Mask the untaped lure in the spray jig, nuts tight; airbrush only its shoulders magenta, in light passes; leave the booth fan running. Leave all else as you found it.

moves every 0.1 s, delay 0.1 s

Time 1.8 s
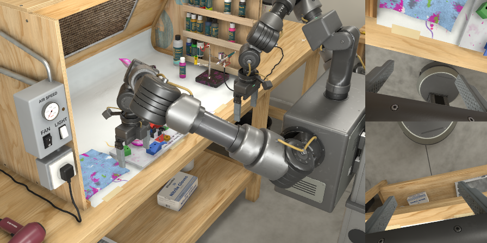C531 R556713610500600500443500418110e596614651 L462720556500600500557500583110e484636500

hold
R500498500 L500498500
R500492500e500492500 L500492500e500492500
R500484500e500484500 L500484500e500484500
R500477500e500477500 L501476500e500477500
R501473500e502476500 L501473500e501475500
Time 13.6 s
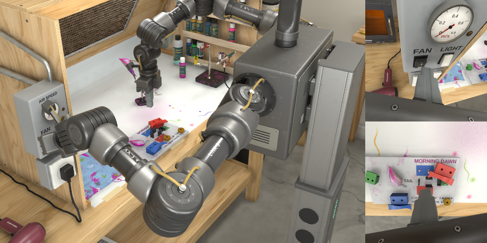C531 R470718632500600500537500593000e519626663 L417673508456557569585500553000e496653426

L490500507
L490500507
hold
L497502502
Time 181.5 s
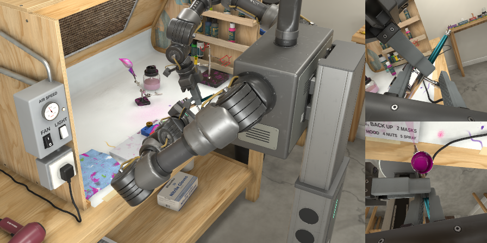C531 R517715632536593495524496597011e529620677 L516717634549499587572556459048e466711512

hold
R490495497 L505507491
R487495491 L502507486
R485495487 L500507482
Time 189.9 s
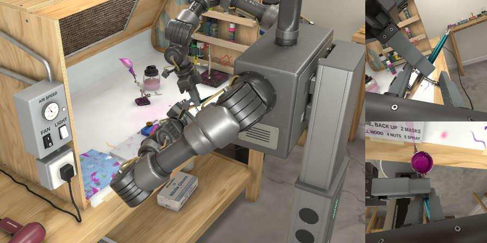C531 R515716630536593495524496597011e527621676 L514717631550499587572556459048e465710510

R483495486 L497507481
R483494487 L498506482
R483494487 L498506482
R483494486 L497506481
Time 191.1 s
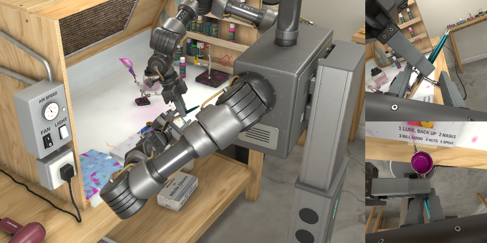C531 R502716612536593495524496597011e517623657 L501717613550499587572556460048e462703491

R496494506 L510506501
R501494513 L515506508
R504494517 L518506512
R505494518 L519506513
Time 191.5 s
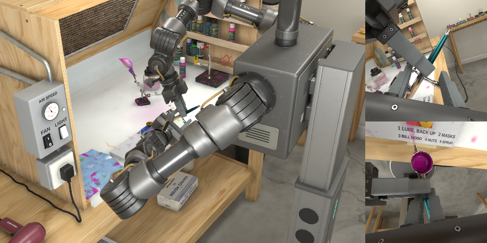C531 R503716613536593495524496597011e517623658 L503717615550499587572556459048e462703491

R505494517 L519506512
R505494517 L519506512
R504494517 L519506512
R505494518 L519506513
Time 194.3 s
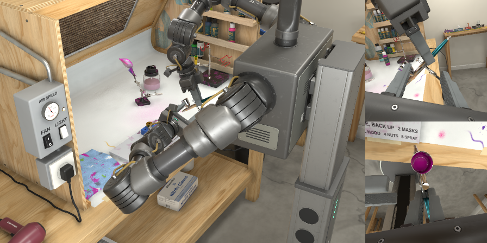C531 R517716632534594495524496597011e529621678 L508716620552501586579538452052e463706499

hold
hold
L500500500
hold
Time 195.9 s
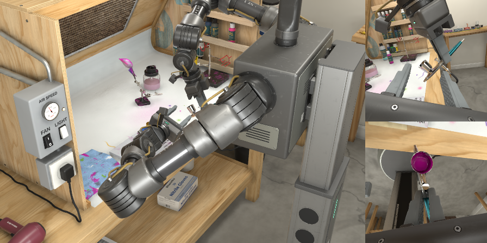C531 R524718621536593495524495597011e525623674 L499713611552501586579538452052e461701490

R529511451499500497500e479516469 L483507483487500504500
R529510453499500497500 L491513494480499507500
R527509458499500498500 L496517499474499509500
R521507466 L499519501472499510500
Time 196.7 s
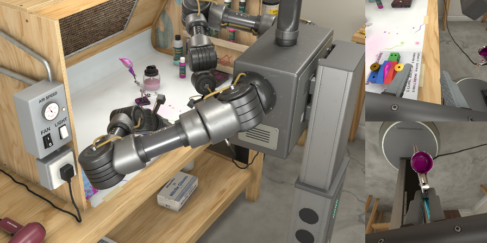C531 R540724593540592494524496597011e513635654 L492724605542559569575521437052e450680494

R503501508 L495516505472496512505e486460567
R506502522 L490516512473496513500e493462575
R510503536500501499500 L484516521474495512514
R513504548 L476512533474495512500
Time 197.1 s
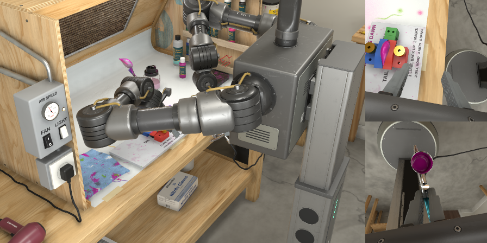C531 R542725598540592494524496597011e514635657 L489731608526586543576509435064e445666519

R514505554499501499500 L470508541473495513506
R515505556500501499500e530500551 L469505542475495513500e536457594
R515505556500502498500e534497550 L473503537478495512500e543455584
R514502555 L479501527485496509500e539463562
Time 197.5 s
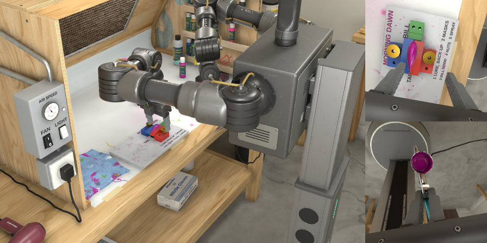C531 R547727619541591492526496597011e524636677 L477734623508599511580501439072e453652555

R512499553499500500500 L486499517491498506500e530478540
R508495548497495504500 L493500508496499503500e516489519
R504492543495489509500 L497501503499500501503
R501488541493484513500
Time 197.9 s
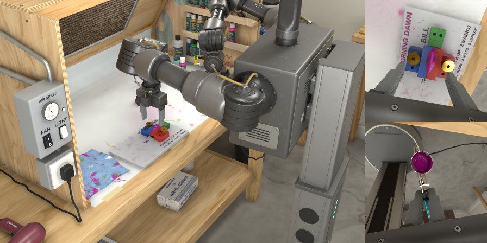C531 R552727640539592491523500597011e541633695 L472734630500600500581500442072e466642573

R499485540493481516500
R498483539493479517500
R498481538494478518500
R497480538495478518500
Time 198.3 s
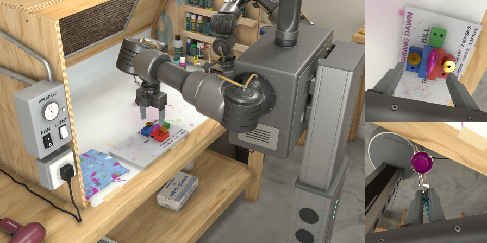C531 R552721656520597489495512599011e564628709 L473734630500600500581500442075e466641574

R497480538496478517500
R497480539498478517500e571501513
R497480538499479518500e570505507
R497479539501479518500
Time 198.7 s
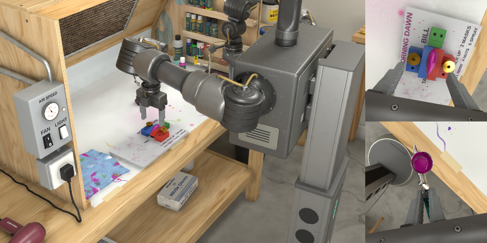C531 R551712674497599487459510591011e601627717 L473734630500600500581500442075e466641574

R497479539502478518500 L500500499
R497479538503478518500
R497479539504478518500
R497480539505479518500
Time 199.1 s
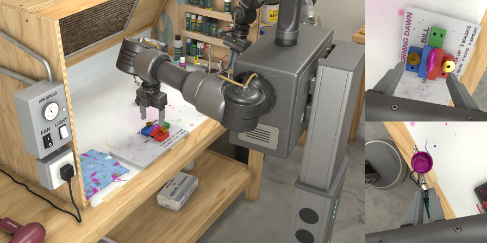C531 R550703689476596486434494574011e625635715 L473734630500600500581500442075e466641574

R498481538506481518500
R499485537505486515500
R501490535503491510500
R503496532500496505500
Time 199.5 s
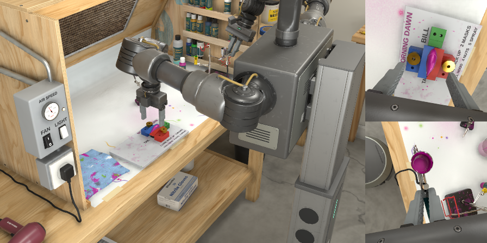C531 R550698703461591486423476560011e636642713 L473734630500600500581500442075e466641574

R504499531499499503500
R505501527498500501500
R505501522498500501500
R503500512
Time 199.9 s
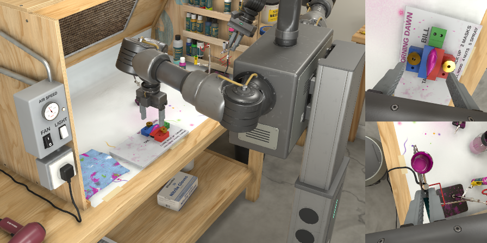C531 R552698716458589482423475558011e639645711 L473734630500600500581500442075e466641574

R501499505
hold
hold
hold
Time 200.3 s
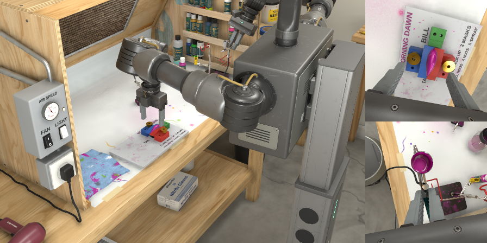C531 R552698717457589482423475558011e639645711 L473734630500600500581500442075e466641574

hold
hold
hold
hold
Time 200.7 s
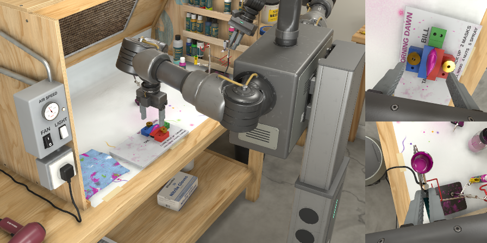C531 R552698717457589482423475558011e639645711 L473734630500600500581500442075e466641574

hold
hold
hold
hold
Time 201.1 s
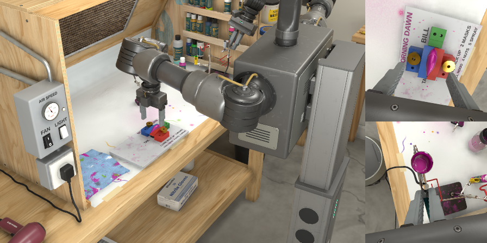C531 R552698717458589482423475558011e639645711 L473734630500600500581500442075e466641574

hold
hold
hold
R493500506501500500500 L495497487
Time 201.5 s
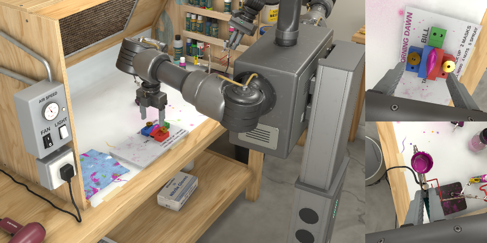C531 R552698717458589482423475558011e639645711 L473734630500600500581500442075e466641574

R488502511502500500500 L490493473
R486506511 L483489458
R489510506 L480487449
R495515503501501499500 L479486444
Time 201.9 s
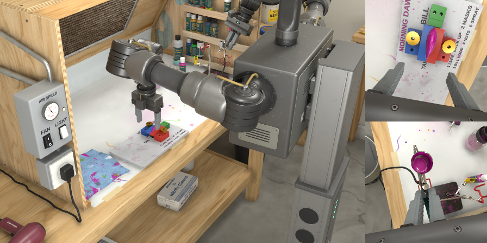C531 R548700721458589483423474558011e635643713 L467731615500600500581500442075e457638560

R499518500 L481485444
R500519499501500500500 L480485444e481486447
R499516498 L479486444e485484446
R499513498 L479486444
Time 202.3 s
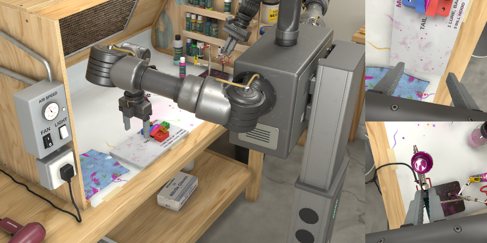C531 R547707721459590484423474558011e634644713 L459726596500600500581500442075e449634543

R499510499 L480486445e493483447
R500506499 L481487449e498479453
L484489457
L489491469
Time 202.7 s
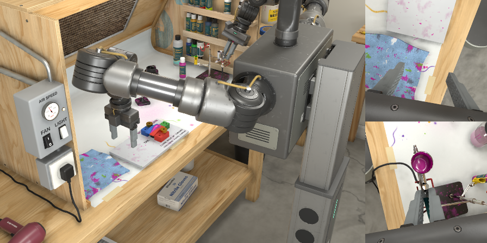C531 R547710720459590485423474558011e634644713 L450720573500600500581500442075e446625517

L493495480
L496498491
hold
hold
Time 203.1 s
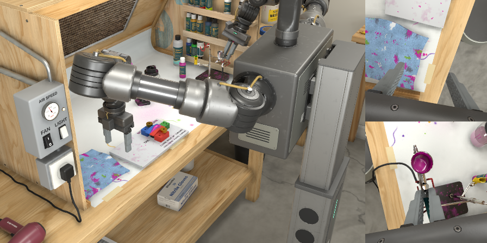C531 R547710720459590485423474558011e634645713 L448718568500600500581500442075e446625512

hold
hold
hold
L500500499
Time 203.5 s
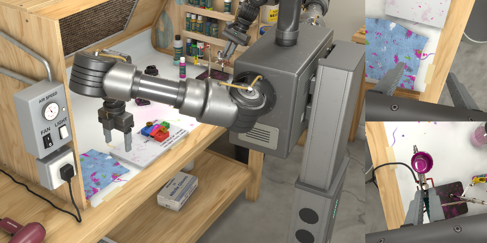C531 R547710720459590485423474558011e634644713 L448718568500600500581500442075e446625512

R501500501502500499500
R502501504505500497500
R503501505506500496500
R503501505505500496500
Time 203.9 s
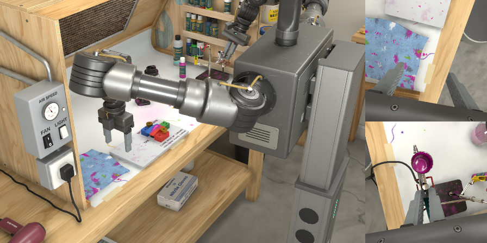C531 R548711722462592489422474556011e633644714 L448718568500600500581500442075e446625512

R503501504
hold
hold
R500500500
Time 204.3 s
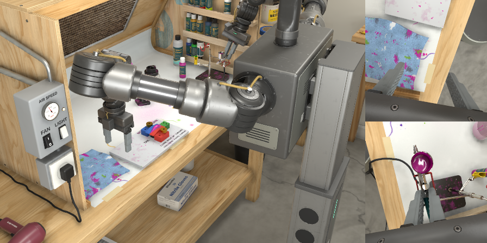C531 R549711723464593491421474556011e633644714 L448718568500600500581500442075e446625512

hold
hold
R500500500500500500510
R500500500500500500503
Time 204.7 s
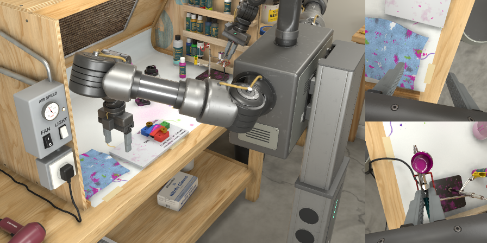C531 R548711723464593491421474556011e633644714 L448718568500600500581500442075e446625512

hold
hold
hold
hold
